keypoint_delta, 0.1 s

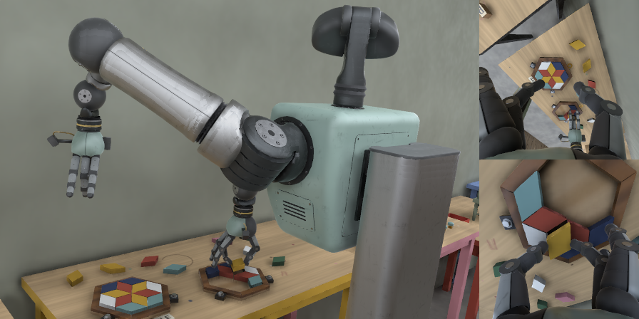R 53 592 1331, 0 100 1, -98 0 -20, 34, tips 0 -27 145, 23 78 145, 0 25 146, -23 77 145. L -356 344 1142, 0 100 0, -15 0 99, 47, tips 0 34 145, 23 -103 129, 0 -31 147, -23 -103 129. Base. Camera 646, 2 20 98, 100 -10 0

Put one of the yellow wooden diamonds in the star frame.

R501502500487501497515501502t500506498i500500500m500491497r500500500 L500500500501500496500500505t500500500i500500500m500500500r500500500 B500500500
